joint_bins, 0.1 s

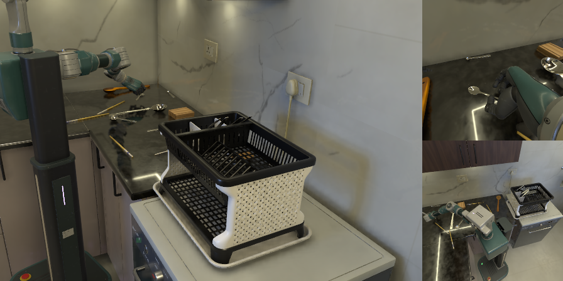R joints 76 72 -104 54 50 -70 157, 444 -768 40, 36 -46 -81, -79 -61 -1, 11, tips 18 29 106, 18 65 108, 6 43 74, -10 40 66, -21 39 60. Torso joints 720. Base. Camera -1463 534 761, 64 -65 -41, -70 -71 4

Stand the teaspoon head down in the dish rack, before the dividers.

125 126 128 126 129 130 129 29 128 128 128 128 128 128 128 128 128 128 128 128 128 128 128 128 128 128 128
